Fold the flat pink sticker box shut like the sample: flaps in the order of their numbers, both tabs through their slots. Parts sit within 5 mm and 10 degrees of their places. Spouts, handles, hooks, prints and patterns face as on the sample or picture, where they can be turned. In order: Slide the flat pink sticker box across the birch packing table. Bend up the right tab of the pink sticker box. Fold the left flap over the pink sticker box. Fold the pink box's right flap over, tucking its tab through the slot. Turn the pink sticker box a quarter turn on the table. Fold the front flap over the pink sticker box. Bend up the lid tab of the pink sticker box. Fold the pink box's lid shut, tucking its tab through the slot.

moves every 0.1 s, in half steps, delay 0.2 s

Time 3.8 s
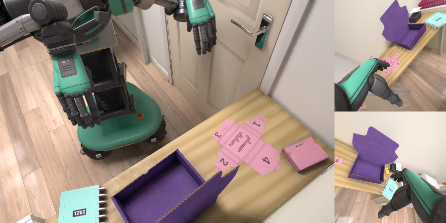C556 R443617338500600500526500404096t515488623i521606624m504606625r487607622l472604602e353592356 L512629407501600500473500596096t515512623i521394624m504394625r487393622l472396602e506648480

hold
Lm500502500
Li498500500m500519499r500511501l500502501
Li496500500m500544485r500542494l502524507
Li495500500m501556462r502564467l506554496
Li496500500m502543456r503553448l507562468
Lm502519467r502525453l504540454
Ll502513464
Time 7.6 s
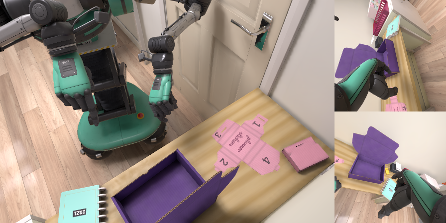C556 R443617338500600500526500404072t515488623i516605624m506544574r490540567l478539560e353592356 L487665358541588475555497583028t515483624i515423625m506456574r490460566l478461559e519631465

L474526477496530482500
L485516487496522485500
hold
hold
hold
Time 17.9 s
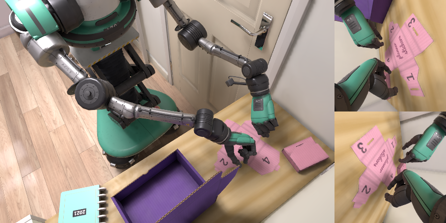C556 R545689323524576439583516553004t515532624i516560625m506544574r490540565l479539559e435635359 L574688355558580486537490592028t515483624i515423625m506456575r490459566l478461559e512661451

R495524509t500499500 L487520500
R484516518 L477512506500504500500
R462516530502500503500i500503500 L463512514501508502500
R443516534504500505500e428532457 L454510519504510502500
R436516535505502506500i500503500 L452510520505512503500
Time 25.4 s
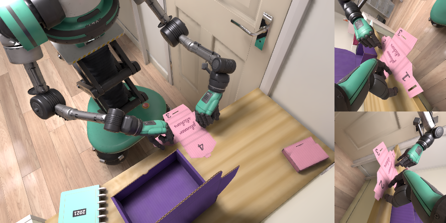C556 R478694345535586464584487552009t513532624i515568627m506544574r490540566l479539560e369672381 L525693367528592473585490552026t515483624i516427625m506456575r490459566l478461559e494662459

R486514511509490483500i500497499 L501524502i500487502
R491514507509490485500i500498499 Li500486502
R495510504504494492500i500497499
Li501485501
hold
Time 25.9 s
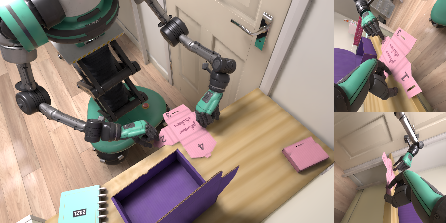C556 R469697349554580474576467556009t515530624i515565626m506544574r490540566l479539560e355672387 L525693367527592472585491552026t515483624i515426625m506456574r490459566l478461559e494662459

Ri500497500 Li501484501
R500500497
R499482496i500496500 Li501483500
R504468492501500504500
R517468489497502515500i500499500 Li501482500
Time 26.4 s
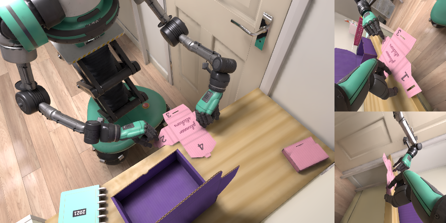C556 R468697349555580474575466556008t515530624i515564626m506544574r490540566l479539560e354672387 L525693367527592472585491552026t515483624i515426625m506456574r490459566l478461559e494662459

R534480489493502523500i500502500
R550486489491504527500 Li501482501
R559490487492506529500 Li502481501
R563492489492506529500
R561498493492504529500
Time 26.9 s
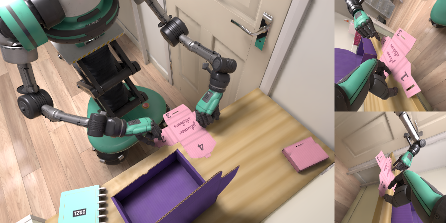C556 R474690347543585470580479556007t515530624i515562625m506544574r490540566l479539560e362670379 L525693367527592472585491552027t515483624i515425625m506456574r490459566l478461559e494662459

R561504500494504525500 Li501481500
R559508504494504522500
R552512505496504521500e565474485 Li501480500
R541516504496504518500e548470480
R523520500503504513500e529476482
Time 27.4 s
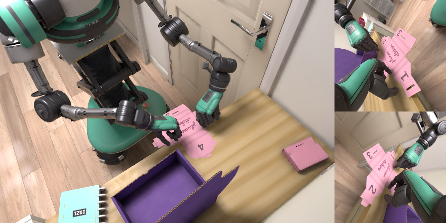C556 R488690346520591463585503553008t515530624i515563626m506544574r490540566l479539560e384665373 L525693367527592472585491552027t515483624i515425626m506456574r490459566l478461559e494662459

R510520497506502508500e513484487 Li501480499
R503520498e501492489
R502516496e495494491
Li501480500
R499514496 Li501480500
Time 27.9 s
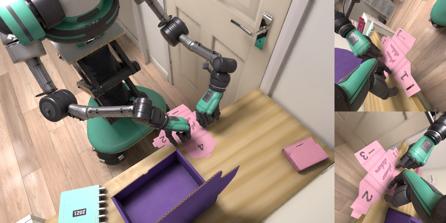C556 R494694347509593464585511551007t515530624i516562625m506544574r490540566l479539560e391659368 L525693367527592472585491552027t515483624i515424625m506456574r490459566l478461559e494662459

Ri499503501
hold
Ri499504501 L495518497i502479500
L498500497
Ri499505501 L493486498
Ri499507501 L478486497499504498500
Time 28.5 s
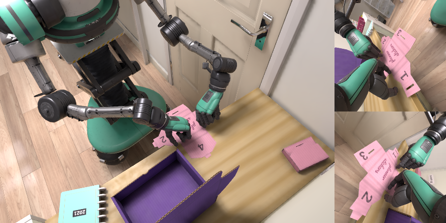C556 R494694347510593464585511551007t515530624i516561625m506544574r490540566l479539560e391659368 L525693367527592473585490552028t515483624i515423625m506456574r490459566l478461559e494662459

L472494499496504498500i500496499
Ri499509502 L481508502500502500500i498515500
Ri499509502 L494514499506500501500i498518500
R499512498 L500518497i499514500
R500512497i498510503 L505516496
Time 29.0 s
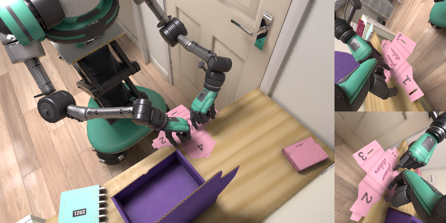C556 R494694347510593464585511551007t515530624i516560624m506544574r490540566l479539560e390659368 L521692367527592473586490551033t515483624i515413625m506456575r490459566l478461559e493663460

R510512497 L514514499i501504500
R521512494i498510503 L526514497i501504500
R527514492i498511502 L532512495i501505500
R525514493500498503500i498511502 L529512495i501506501
R515514496i498512502 L519512498
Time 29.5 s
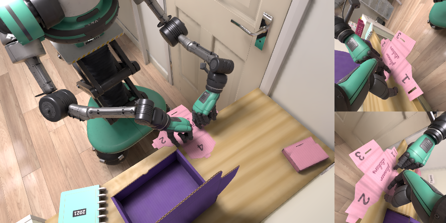C556 R496694346510593464585511551007t515530624i515561625m506544574r490540566l479539560e392658368 L523693367526593473586490550029t515483624i515420625m506456575r490459566l478461559e493662459

L510512500502498499500i501505501
Li501505500
hold
Ri499511501 L507508499503498498500i501505499
L504496499i501506499
L496486498
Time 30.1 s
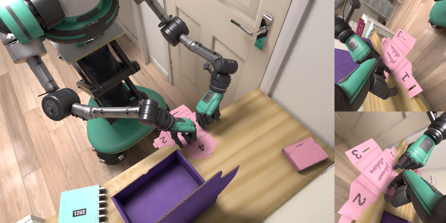C556 R499694346510593464585511552008t515530624i515563626m506544574r490540566l479539560e396657368 L525693366526593473586491551028t515483624i515422626m506456575r490459566l478461559e495661458

L477488493496500498500i500501500
Ri498512502 L466502489496502498500i499497500
Ri498513502 L475512491500502500500i499496500
L492514493506500501500
L500516497
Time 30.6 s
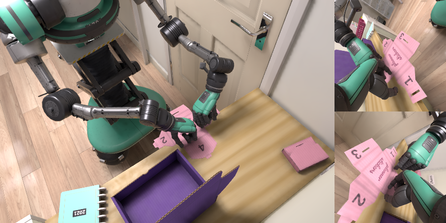C556 R499694346510593464585511552008t515530624i515562625m506544574r490540566l479539560e396657368 L521691365527592472585490551026t515483624i516427625m506456575r490459566l478461559e493662459

R499508498 L502514499
R497492500e494494489
R492480503500500500500e486496485 Li500498501
R480482513496500495500i500500501e467510493
R461492528493500491500i501491499
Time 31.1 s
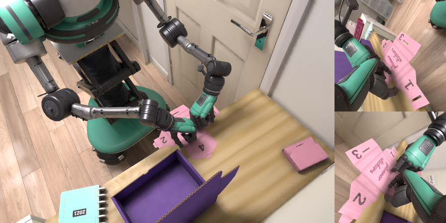C556 R498693346509593464585512552012t515530624i514571627m506544574r490540566l479539560e395656367 L520693364527593473586490551027t515483624i515425625m506456575r490459566l478461559e493662458

R444502542491500489500i501490499 Li501497501
R434504552491500492500i501492498
R432504556491498492500
R438506554491498492500
R447516546491500492500 Li500496501
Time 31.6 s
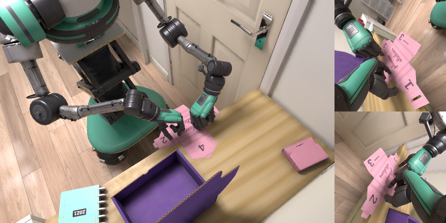C556 R489691352515590459586509551009t515530624i515566626m506543574r490540566l479539560e380662368 L520693364527593473586490551027t515483624i515424625m506456574r490459566l478461559e493662458

R461524538491500495500
R479530522
R495528507
R500518497500500500500
Li500495500
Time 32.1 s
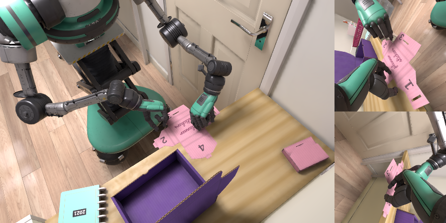C556 R476694365522585452586507551008t515530624i515564625m506543574r490540566l479539560e364666372 L520693364527593473586490551027t515483624i515424626m506456574r490459566l478461559e493662458

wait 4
R502502499 Li501495501
hold
Li501494501
hold
R502500499
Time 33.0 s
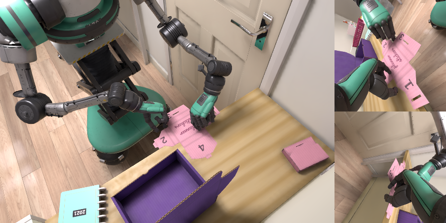C556 R476697364522585451586507551008t515530624i515564625m506543574r490540566l479539560e364667373 L520693364527593473586490551027t515483624i515424625m506456574r490459566l478461559e493662458

hold
R505500496499500493500 Li500494500
R511500494498500484500 L500510500
R515502493499500486500 L504510499
R519500495499498493500 L512510499
R522500496 L517510499
R520500497 L519510498
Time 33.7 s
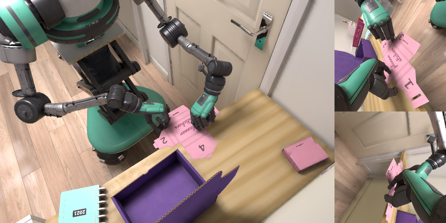C556 R478697364529582451586501551007t515530624i516560624m506543574r490540566l479539560e362667374 L521693364527593473586490551028t515483624i515423625m506456574r490459566l478461559e493662458

R513500497i498506502 L514510499i501496501
Ri498507502 L507510499502498499500i501497501
R504500499i498508502 Li501498501
Ri498508502 L501510502i501499501
Ri498509502
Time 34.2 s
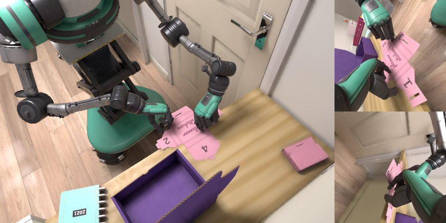C556 R481697363529582451585500552006t515530624i516560625m506543574r490540566l479539560e365667374 L524693364527593473585490551029t515483624i514420625m506456574r490459566l478461559e494660457

R497496500i498510502 L501510502503500500500i502500500
R487494500
R474492490508500491500i498509501 Li502500500
R463492476515500480500i499505500 Li502501500
R454490460520500474500i499501500
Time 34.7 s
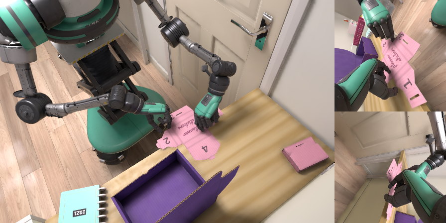C556 R479696363530582451585500552010t515530624i514567627m506544574r490540566l479539560e364667373 L524693364526593473585490552029t515483624i515421625m506456574r490459566l478461559e494661457

R453492453523498472500i501496499
R463498450523492474500i501494499e439456471 Li502502501
R477506447518484478500e467466475
R488506456512484483500e489484486 Li502502501
R497504477i500498500 Li502503500
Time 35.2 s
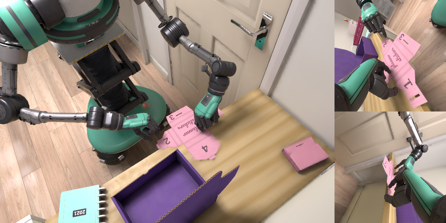C556 R469694353550581468580471553009t515530624i515566626m506544574r490540566l479539560e346660369 L524693364527593473585490552029t515483624i515421626m506456574r490459566l478461559e494660457

R501500494502498496500
hold
Li502503500
hold
hold
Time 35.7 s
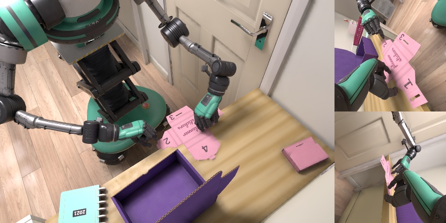C556 R468695349557578474575464556008t515530624i515563626m506543574r490540566l479539560e344658367 L523693363526593473585491552028t515483624i515422626m506456574r490459566l478461559e494661457

hold
R501500502 Li502504500
hold
R501500502
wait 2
R500504500507500487500 L502512503
R499510498513500472500 Li502505500
R498514497517502464500
R500514497516504462500
R502514496516504462500 L504512505
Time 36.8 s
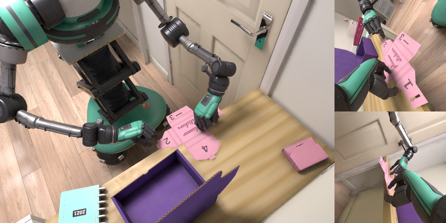C556 R469695349564574478571455554008t515530624i515563626m506543574r490540566l479539560e344660371 L523693363526593473585491552028t515483624i515423625m506456574r490459566l478461559e494661457

R506512495514504466500
R518506494502506483500
R529502495487506503500
R524496499481504515500
R514496502484502518500 Li502505499
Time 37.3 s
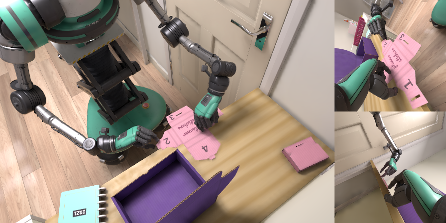C556 R470697348582555483556430545008t515530624i515563626m506543574r490540566l479539560e350672388 L523693363526593473585491552028t515483624i515423626m506456574r490459566l478461559e494661457

R505496503485500520500
R505496503484498522500
R507492502485496527500 L504512505
R507490502486494531500
R505490503489494534500e508444425 Li502504500
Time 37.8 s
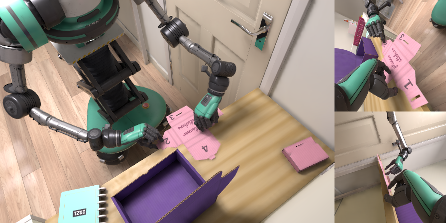C556 R474697348572564473566448554008t515530624i515563626m506543574r490540566l479539560e348667378 L523693363526593473585491552028t515483624i515423625m506456574r490459566l478461559e494661457

R505492503490496536500
R507494502490496539500 Li502504501
R510494503490496539500
R510494500491498535500
R512494499493500531500i500500499
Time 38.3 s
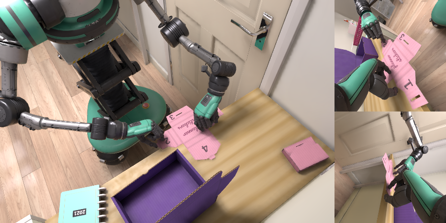C556 R474695349552579467575476561009t515530625i515563626m506543574r490540566l479539560e351656362 L523693363526593473585491552028t515483624i515423625m506456574r490459566l478461559e494660457

R514494499495500526500
R518494496496500521500t499501499
R519496498500500513500
R517496499504500505500t499502500i500501501
R514498499508500497500t499505499i500498500r500500499
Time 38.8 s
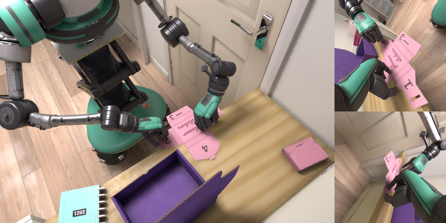C556 R476694348531587463578498562008t516530625i515562625m506544574r490540566l479539560e362654358 L523693363526593473585491551028t515483624i515423626m506456574r490459566l478461559e494661457

R513500500508500494500t500508499i501495499m500500498r500500498l500500498
R510504500510500490500t500501500i500501500m500500501r500501500l501500500
R504504499510500487500t500498501m500500501r500500501
R502506499t500496501m500500501r500500501l500500501
Rt500496501
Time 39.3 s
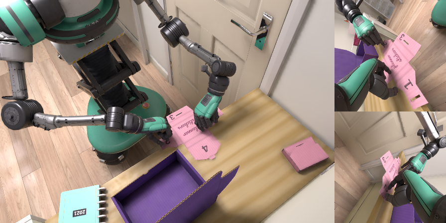C556 R480694348531589467578496562003t515533624i516560624m506544573r490540565l479539559e365654358 L523693363526593473585491551028t515483624i515424626m506456574r490459566l478461559e494660457

hold
R500504497t501496500 Li502504499
R503488500492498509500t501495500
R508472501485500520500
R530472499488508520500t501499500
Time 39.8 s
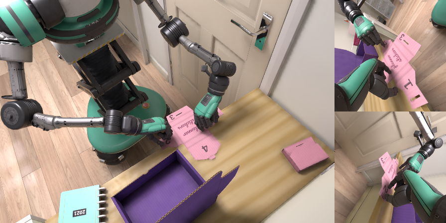C556 R480694349535589470578491562007t514531624i516563625m506544574r490540566l478539560e364655359 L523693363526593473585491552028t515483624i515423625m506456574r490459566l478461559e494660457

R550486496494516515500t500502500
R562498495497518512500
R562498495497518510500 Li502504501
R539498498499512506500
R514500499
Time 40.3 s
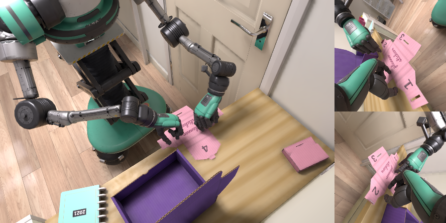C556 R490690347518590461584507554009t515530624i516563625m506544574r490540566l478539560e378653357 L523693363526593473585491551028t515483624i515423625m506456574r490459566l478461559e494661457

hold
hold
Li502503500
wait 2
R500500497
hold
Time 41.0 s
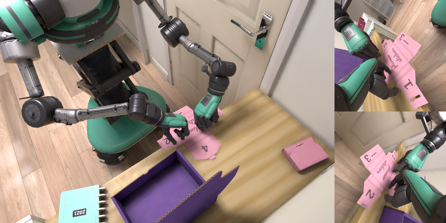C556 R493689347515590460585509551009t515530624i516563625m506544574r490540566l478539560e384652358 L523693363526593473585491551028t515483624i515423626m506456574r490459566l478461559e494660457

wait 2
R502502499t500494500i500507500
R502504499t500488500i500512500
R502504499t500483500i499517500
R502506499t500482500i499517500
R496510501501500502500
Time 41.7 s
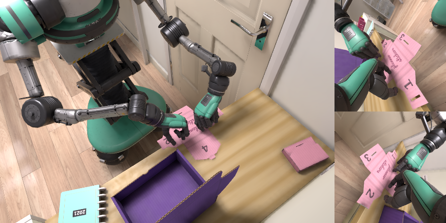C556 R493690347515590460586509551016t515525624i516569625m506544574r490540566l478539560e384652358 L523693363526593473585491551028t515483624i515423626m506456574r490459566l478461559e494660457

R488516504502500503500i500506500
R488518501505502503500t500498500
R493516498507502505500
R495514494
R492512493 L504510505i502502500
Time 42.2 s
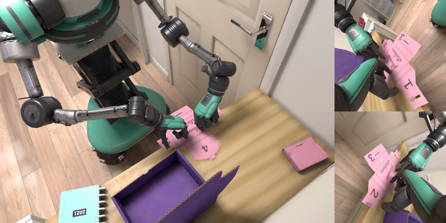C556 R491693347513591461586509551042t515507624i515586625m506544574r490540566l478539560e383653359 L523693363526593473585491551028t515483624i515423626m506456574r490459566l478461559e494661457

R492514493 L505494506
R496512495500500503500 L507478512502500499500
L505476526491492507500i500501500
Ri501497501 L500490548480486516500i499499500
R498512497 L495504572476482521500i498498500e462550581
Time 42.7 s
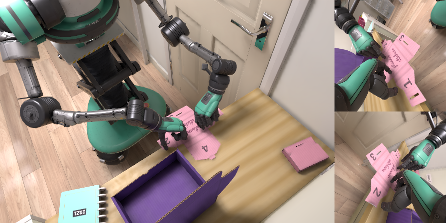C556 R490694347513592463585508551043t515508624i514588625m506544574r490540566l478539560e382653359 L524691365527593474585490552027t515483624i517425626m506456575r490459566l478461559e495660457

Ri502497501 L494506583474480523500e449550588
L493508576474480523500e444542582
Ri502497500 L494510561474480523500e444534564
Ri502496500 L493516536476482521500
L494522518479482519500
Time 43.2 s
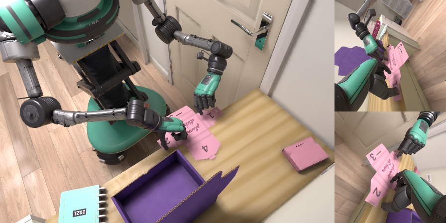C556 R490694347513592464585508551043t515508624i514587625m506544574r490540566l478539560e382653359 L522690381516589458576516563028t515483624i515423626m506456575r490459566l478461559e485671476

L494524505481480518500e461512525
Ri502495501 L495524504482480516500e472508529
L498516501490488510500e485504520
hold
hold
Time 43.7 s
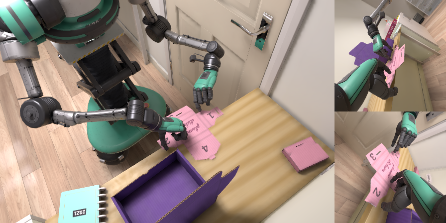C556 R490694346514592464585508551043t515508624i515588625m506544574r490540566l478539560e382653359 L520695386510582443559541569028t515483624i515423626m506456575r490459566l478461559e474676485

Ri502495500 L500500500500500500500
L503500498497500502500t500497500i500503500
Ri502494500 L512502483486498508500t500495500i500505500e512496499
R496516495 L521504466476494511500i500505500e516496488
L526504462474490505500t500496500i500505500e512496486
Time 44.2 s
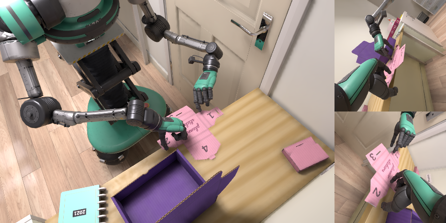C556 R490694346514592464586508551043t515508624i515587625m506544574r490540566l478539560e382653359 L520695386510581442557543570028t515483624i515423626m506456575r490459566l478461559e473676486

R495516497 L523502467479490496500t500496500i500506500e508498491
Ri502494501 L516488482497498487500t500496500e521494504
L509474495514506482500t500496500i500506500
L504466499519508482500t500496500i500506500
L500470500518508484500t499496500i500506500
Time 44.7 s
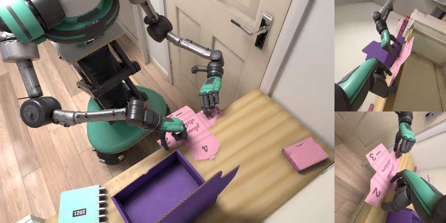C556 R490694347514592464586507551042t515508624i515587625m506544574r490540566l478539560e382653359 L525695378512571430554555564017t515476624i515432626m506456574r490459566l478461559e477675484

L496476498515510486500t499500500i500506500
Ri502493500 L492476496515510486500i500506500
L491476495515508486500t500502500i501506500
L487476493513508487500i501506500
L484476490513510487500i501506500
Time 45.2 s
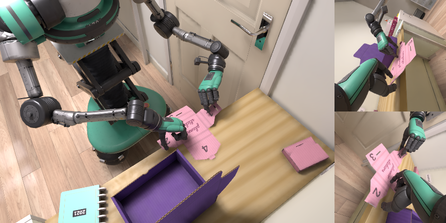C556 R490694347514592464586507551042t515508624i515587625m506544574r490540566l478539560e382653359 L526687378518578440566536566010t515473625i516440626m506456574r490459566l478461559e485672486

L480480488513510487500t500497499
Ri502493501 L480484488515508486500t500492498i501506497m500500499r500500499
L481488489515508486500t501486497i502510495m500500497r500500497l501500498
L480488488512508486500t501483495i502513493
L477492487512506486500m500500497r500500497l501499497
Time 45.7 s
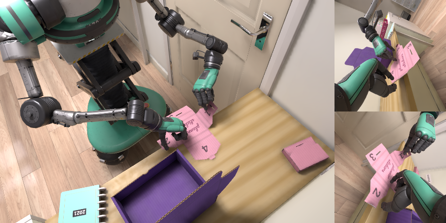C556 R490694347514592464586507551042t515508624i515586625m506544574r490540566l478539560e382653359 L522682377523582447573521565006t515473624i517447626m506456574r490459566l478461559e491669484

L472494484516502482500t501489497i502510496m500500497r500500497
L470494481520498477500m500500497r500500497l501500498
L475498484517496479500t501489497i502511495m500500497r500500497l500500498
L483500488514498482500t501488497i501512495m500500497r500500497l500500498
L488502491512500486500m500500497l500500498
